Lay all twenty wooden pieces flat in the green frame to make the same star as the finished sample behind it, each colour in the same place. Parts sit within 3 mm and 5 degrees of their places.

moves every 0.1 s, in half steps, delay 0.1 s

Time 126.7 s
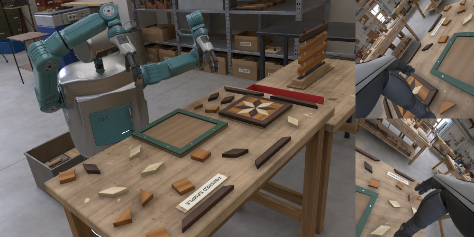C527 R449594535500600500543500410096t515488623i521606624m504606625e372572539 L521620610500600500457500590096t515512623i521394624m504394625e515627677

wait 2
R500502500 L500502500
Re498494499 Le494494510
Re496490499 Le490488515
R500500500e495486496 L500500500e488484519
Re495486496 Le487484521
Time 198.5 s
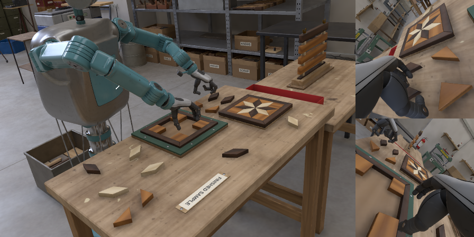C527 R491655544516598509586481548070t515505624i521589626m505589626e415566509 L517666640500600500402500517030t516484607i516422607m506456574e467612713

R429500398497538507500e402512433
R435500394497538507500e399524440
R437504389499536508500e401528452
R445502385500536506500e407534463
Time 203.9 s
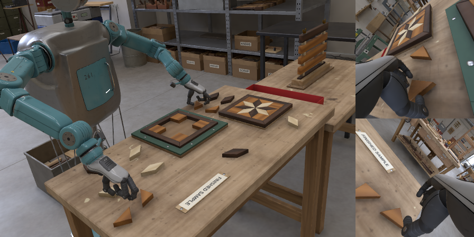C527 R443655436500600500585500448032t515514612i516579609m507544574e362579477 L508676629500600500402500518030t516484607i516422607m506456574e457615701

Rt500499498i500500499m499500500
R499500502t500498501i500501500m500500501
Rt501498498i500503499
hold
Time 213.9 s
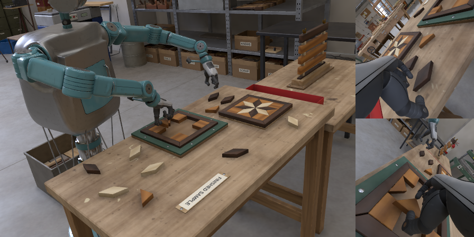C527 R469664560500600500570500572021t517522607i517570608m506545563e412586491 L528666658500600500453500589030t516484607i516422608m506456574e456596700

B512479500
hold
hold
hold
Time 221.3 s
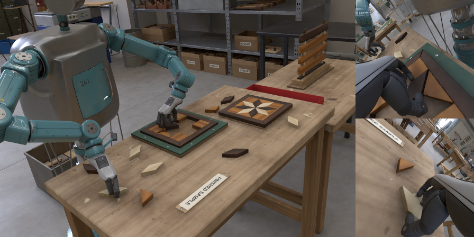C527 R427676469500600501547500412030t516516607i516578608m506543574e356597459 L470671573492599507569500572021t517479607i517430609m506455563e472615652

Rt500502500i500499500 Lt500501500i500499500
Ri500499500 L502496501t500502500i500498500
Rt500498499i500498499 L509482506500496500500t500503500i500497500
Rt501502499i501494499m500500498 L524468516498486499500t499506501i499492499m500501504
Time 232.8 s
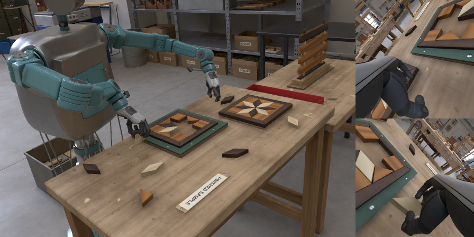C527 R446662540500600500583500444021t517521607i517570608m506544568e411591484 L528664618500600500461500592030t516484607i516421607m506456574e465603681

R581496604502454501500 L564502571500430500500
R582498602502454501500 L561502568501432498500
R582500602501456498500t499505498m500501497 L555504561501438498500
R580502601501456498500e524524568 L539514543500456500500
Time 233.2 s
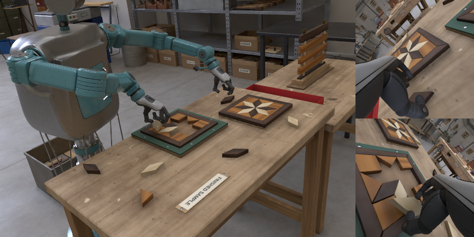C527 R463661562499600500596501474021t517521607i517570608m506544565e421588499 L541665632500600500421500562030t516484607i516421607m506456574e464600685

R574504594501458498500e511554558 L521522523500474500500
R555518567503470499500e500564543 L510518508
R534530539503482499500e493556527 L504508501
R516526515501490498500e490542513
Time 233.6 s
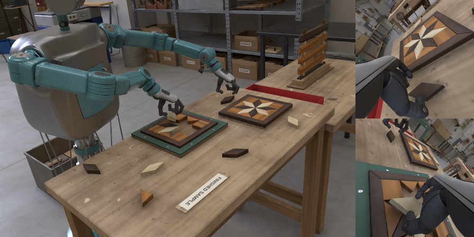C527 R477663579499600500600501499021t517521607i517570608m506545563e424596512 L545668637500600500412500548030t516484607i516421607m506456574e464601683

R505514504e492526503
Re494514498 L498500499
hold
hold
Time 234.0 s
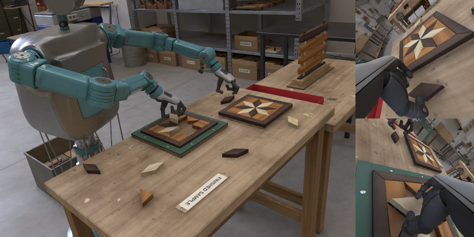C527 R478665580500600500600500502021t517521607i517570608m506545563e423603514 L545668637500600500412500548030t516484607i516421607m506456574e464601683

hold
R501502496504496500500 L500508500
R506504491509492499500e489514478 L500516500500498500500
R507504492509492499500e487520480 L500528500
R507502494507492499500e489518485 L500534500
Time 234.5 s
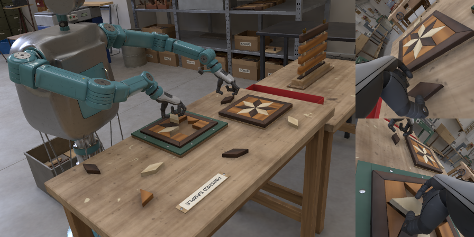C527 R478666580500600503600500505021t517521607i517570608m506545563e422604512 L545670637500600500412500548030t516484607i516421607m506456574e464602683

R504502495504494500500e491512490 L500528500
R501504496 L500518500
R501510498 L500508500
R500516500
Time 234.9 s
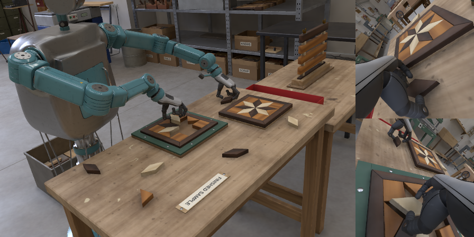C527 R479666579500600506600499509021t517521607i517570608m506545563e420606509 L545675637500600500412500547030t516484607i516421607m506456574e464604681

R499516504
R497514503500504500500e493522506
R494510504500508500500e491528507
R493506506500508500500e491524507
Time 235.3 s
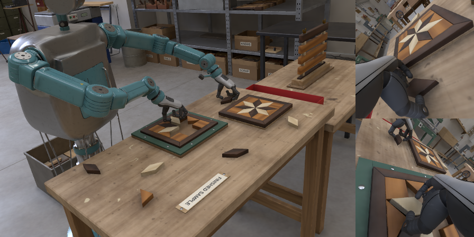C527 R479670579500600506600499508021t517521607i517570608m506545563e419609510 L545676637500600500412500547030t516484607i516421607m506456574e464605681

R493504506500506500500
R496504505500504500500
hold
hold
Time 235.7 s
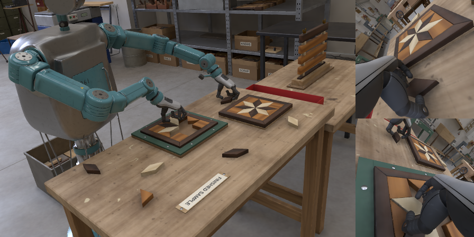C527 R478671580501600507600499503021t517521607i517570608m506545563e418613512 L545676637500600500412500547030t516484607i516421607m506456574e464605681

hold
Rt500503499i501496498 Lt501494499i501506500
Rt501500500i500499500 Lt501490499i501511500
Rt500499500i500501500 Lt500498500i500502500
R499496497500502500500t500498500i500502500 Lt500497499i500502499m500500498
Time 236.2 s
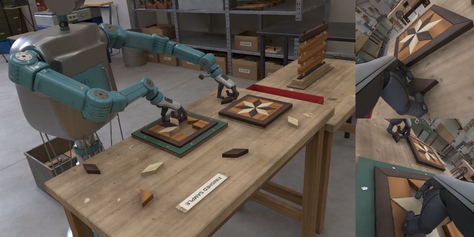C527 R478671580500600507600499503022t517521607i517570608m506545563e418613512 L545676637500600500412500547021t517478606i517428608m506456574e464605681

R497484490500506500500t499497500i499503500 Lt500496499i500503498m500500497
R495470481500514500500t499494501i499508499m500499505 Lm500500497
R489468457500534500500t499496500i499506499m500498507 Li500503500m500500497
R482476432499554502500m500499509 Li500504499m500500497
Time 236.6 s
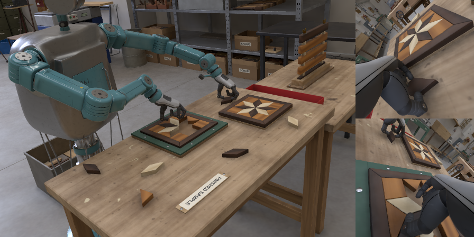C527 R477667577501600507600499495028t516517608i516576608m506544565e418611510 L545676637500600500412500547020t517477606i517428607m506456571e464605681

R477488418497564501500e493492475 Lt501496499i501505499m500500497
R477498413497570501500m500501504e499480476 L500498500t501495499m500500497
R477500411497572501500e506468479 L500484500
R476502409497572501500m500500502e511460478 L498464499500502500500t500494499i501506499m500500497
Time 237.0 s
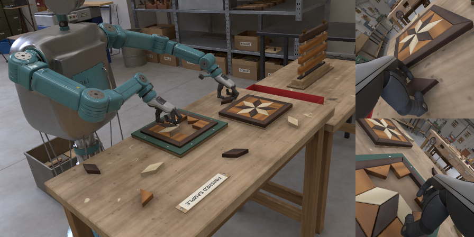C527 R473664560503600505586500450031t516515607i516578607m506544573e417609505 L545675637500600500412500547020t517477606i517428607m506456567e464604681

R476500409497572503500e510456480 L483442495500512500500
R476500409499572504500e505464483 L463432490500524500500t500494498m500500497
R478500409499572504500e499470480 L435446480500542500500
R476502409499570504500e497474480 L410470472500560500500
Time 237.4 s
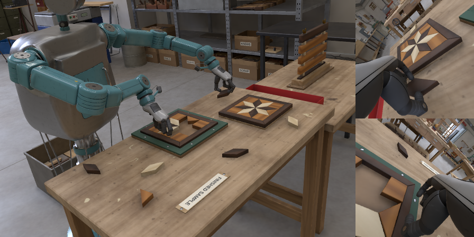C527 R468664540504600502550500413030t516515607i516578607m506543574e418602500 L540663635500600500418500558020t517477607i517428608m506456564e462599686

R478500409499570504500e494478476 L396490469499570502500m500499499
R477500411499572502500e494476476 L394498468499572502500
R476500410499572502500e493474475 L392500468499572502500
R478500409499570502500e491476475 L393500466499572502500
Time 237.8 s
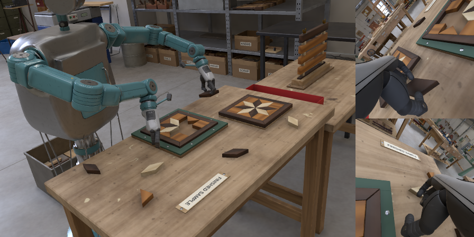C527 R463665521503600500499500400030t516515607i516578607m506543574e417597495 L519661629501600501456500590020t517477607i517428608m506455563e457594694

R478500409499570502500e491472475 L392502468499572502500
R477500411501570503500e492468477 L392502468499572502500
R478498409501570503500e493466480 L394502468499572502500
R478498409501570503500e487482478 L394502468499572502500
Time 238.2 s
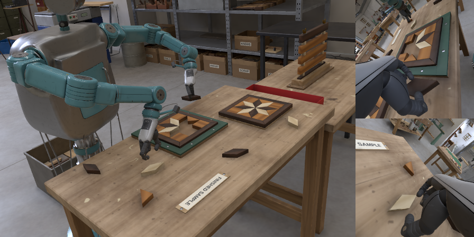C527 R458664499501600499444500417030t516515607i516578607m506543574e414589488 L493661621501600500513500599020t517477607i517428608m506455563e455593696

R479500414501566503500 L393502466499572502500
R480502421502562501500 L393500466499572502500
R486508445500544500500 L392500468501572503500
R491512468500524500500 L394500468502572501500
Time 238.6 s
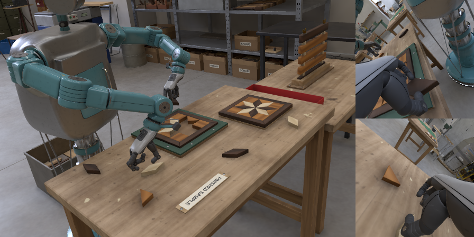C527 R454665483501600500414501449030t516515607i516578607m506543574e411590484 L470661614500600500561500579020t517477607i517428608m506455563e457598693

R496510488 L396500469500570500500e527528459
R500506496500502500500 L399502468499568502500
L416506473499556502500
L440512483500540500500
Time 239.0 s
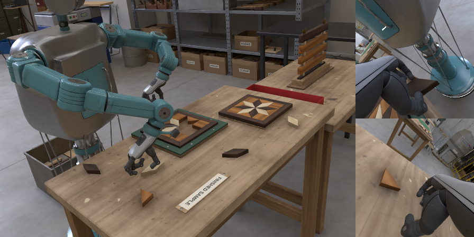C527 R453667481500600500412500453030t516515607i516578607m506543574e411591484 L450661608500600500591500541020t517477607i517428608m506455563e463605684

L467514491500522500500
L489512496
L498508499
hold
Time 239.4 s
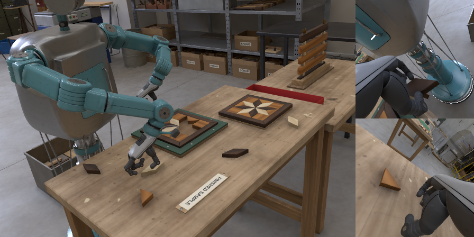C527 R453667482500600500412500452030t516515607i516578607m506543574e411591484 L446664606501600500595499532020t517477607i517428608m506455563e463607680

hold
hold
B503502496
B512508484
B525516468
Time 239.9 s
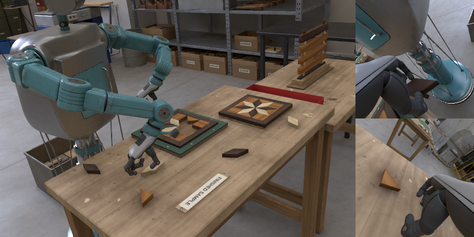C527 R453666480501600500411501454030t516515607i516578607m506543574e411591484 L448664605501600500595499531020t517477607i517428608m506455563e468607679

B537523453
B545527443
B548528440
R500500500 B546527442
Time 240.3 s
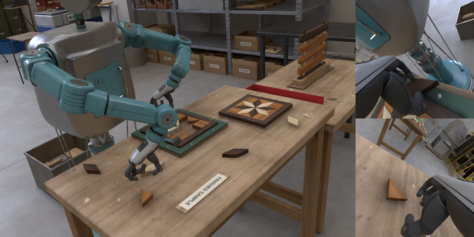C527 R455667471500600500406501467030t516515607i516578607m506543574e413591480 L468664595500600499599500517020t517477607i517428608m506455563e492607668

B540524448
B531519460
B519512476
hold
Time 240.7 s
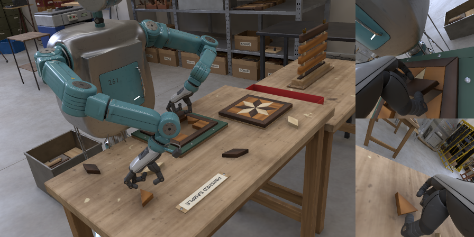C527 R457667460500600500402500481030t516515607i516578607m506543574e416591476 L487664581500600500600500503020t517477607i517428608m506455563e524607648

hold
R493506501 L498502495503496499500 B500500500
R493518497500502500500 L501508486506492500500
R498532495 L507512481508492501500
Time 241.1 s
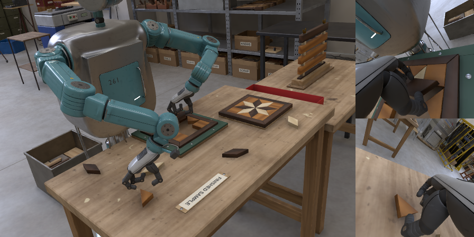C527 R455667460501600500402501482030t516515607i516578607m506543574e417591475 L487664580500600501600500504020t517477607i517428608m506455563e527608646

R498536499 L503510486506492500500
R497532503 L499508493
R499526502 L500510496502498501500
R501516498 L501514496
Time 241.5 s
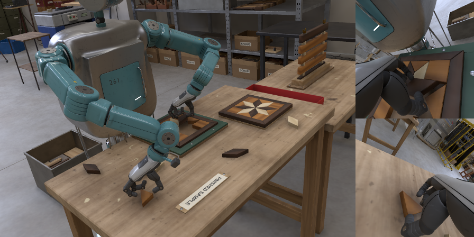C527 R455674460500600500402501483030t516515607i516578607m506543574e417595477 L487667578500600505600500508020t517477607i517428608m506455563e527610642

R501506498 L500516500
L499514504
L500512506500504500500
L500508511500508500500
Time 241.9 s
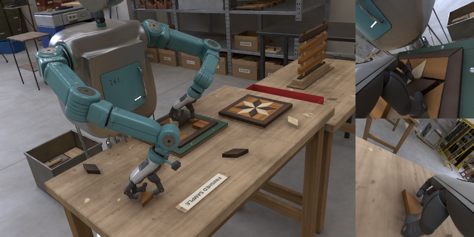C527 R455676459500600500402500483030t516515607i516578607m506543574e418596477 L488670578499600505600500508020t517477607i517428608m506455563e526611642

L497506512500508500500
R500500500 L498504510500506500500
L500502506500504500500
hold
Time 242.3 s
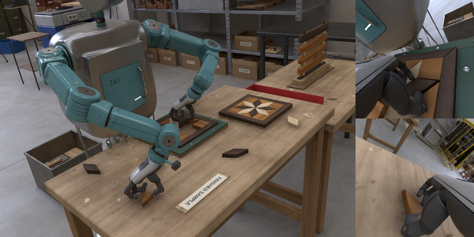C527 R455676459500600500402500483030t516515607i516578607m506543574e418596477 L487671580500600505600500503020t517477607i517428608m506455563e526611642

L500500500500502500500
hold
hold
Rt500505499i500495500 L500500500t500497499i500503499
Rt501511499i501489500 Lt501500500i500501500
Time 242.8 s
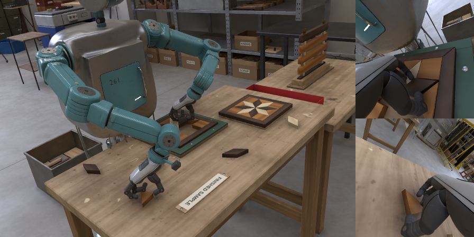C527 R455676459500600500402500483030t516516607i516578607m506543574e418596477 L487671580500600505600500502020t517477607i517428608m506455563e526611642

Rt500502500i500498500m500500499 Lt500501500i500499500
Rt501500500i500499500m499500500 L500498500500498500500t500502500i500498500
Rt500498500i500499500 L509484499500494500500t499503500i500497500
Rt500502499i501495499m500500498 L521470496500486500500t498506501i499494500m500501505
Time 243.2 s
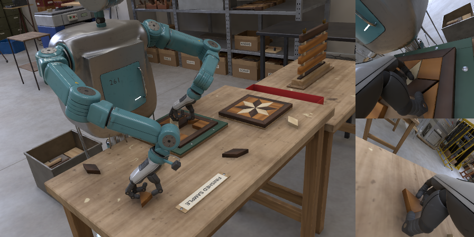C527 R455676459500600500402500483023t516520607i516573608m506543574e418596477 L487671580500600505600500502022t517478607i517427608m506455563e526611642

Rt500504499i501493498m501500497 L549468490500466500500m500500506
Rt500501500i500497500m501500500 L577476486498446499500t499504500m500500506
Rt500502500i500499500 L595486484498436499500m500500506
R500498500t500504499i500497499m500500499 L599496484498432499500m500501505
